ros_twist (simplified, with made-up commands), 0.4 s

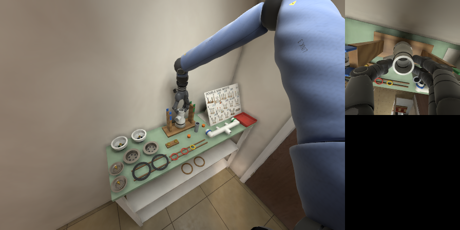R 859 -177 183, 1 -1 -100, 50 -87 1, 46, tips 0 -35 177, 15 34 179, -15 34 178. Base. Head -8 38. Camera 144 -16 715, 78 -10 -62, -13 -99 0

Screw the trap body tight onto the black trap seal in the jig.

twist: {linear: {x: 0.002, y: -0.001, z: 0.000}, angular: {x: 0.01, y: 0.00, z: -0.80}}
gripper: {position: 0.029}
thumb: {thumb_x: 0.000, thumb_y: 0.021, thumb_z: -0.009}
index: {index_x: 0.000, index_y: -0.014, index_z: -0.007}
middle: {middle_x: 0.000, middle_y: -0.012, middle_z: -0.006}
cmd_vel: {linear: {x: 0.000, y: 0.000}, angular: {z: 0.000}}
head: {pan: 0.00, tilt: 0.00}
